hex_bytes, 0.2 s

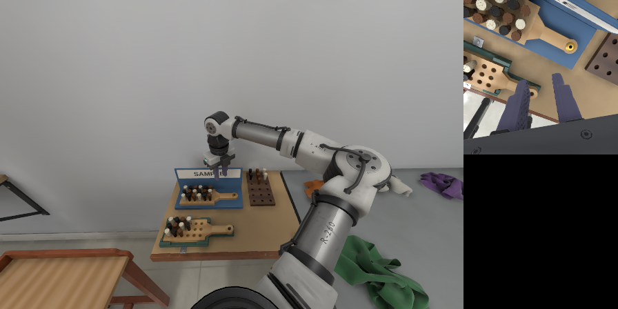R -44 438 444, 0 100 0, 77 0 64, 28. Base. Camera 648, 0 60 80, 100 0 0

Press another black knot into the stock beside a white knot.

83FA477FD7FA7EA845BEC800800800
